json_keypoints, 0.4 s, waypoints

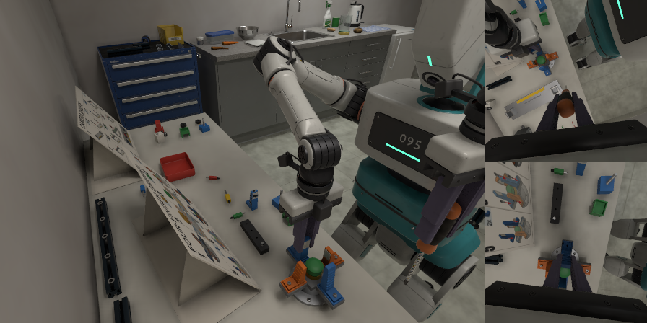R 404 -25 109, 0 0 -100, -100 5 0, 21. L 333 167 305, 0 0 -100, -97 25 0, 30. Base. Camera 726 263 636, -40 -71 -57, -86 50 -2
{"right": {"points": [403.8, -24.9, 229.1, 424.1, -25.8, 109.1, 383.4, -23.6, 109.1]}, "left": {"points": [332.5, 167.3, 424.9, 308.6, 173.2, 304.8, 357.0, 160.8, 305.0]}, "base": [0.0, 0.0, 0.000]}

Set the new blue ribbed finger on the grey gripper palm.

{"right": {"points": [403.6, -25.3, 228.2, 435.5, -26.7, 108.3, 371.9, -23.1, 108.2]}, "left": {"points": [332.5, 167.3, 425.5, 323.1, 169.5, 305.4, 342.5, 164.6, 305.5]}}
